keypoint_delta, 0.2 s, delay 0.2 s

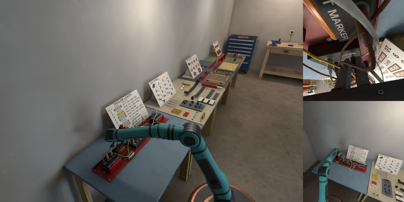R -210 973 1093, 38 70 61, -84 -1 54, 11. Base. Camera 1859, -1 49 87, 100 1 0

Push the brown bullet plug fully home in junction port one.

R500515500491499507510499495 B500500500
